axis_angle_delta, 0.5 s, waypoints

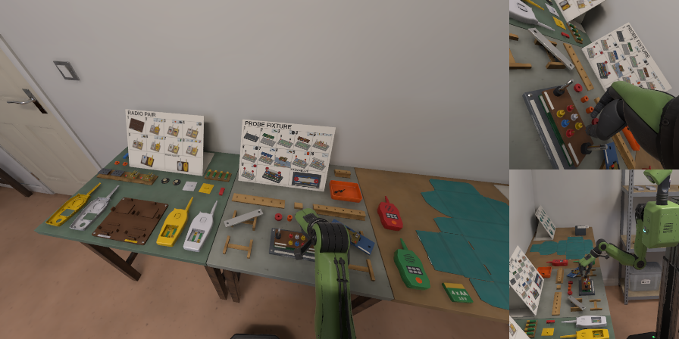R 465 -166 95, 12 -23 -97, 95 31 4, 8, tips 15 31 124, 15 63 126, 7 44 68, -10 42 62. Base. Camera 133 2 699, 73 2 -69, 2 -100 0

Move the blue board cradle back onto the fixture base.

position: 1.2 -2.5 2.8; rotation: 0.48 0.10 -0.87 24.6; gripper: 0.6; thumb: 0.0 0.1 0.0; index: 0.0 -0.1 0.0; middle: -0.1 0.0 0.3; ring: 0.0 -0.1 0.3
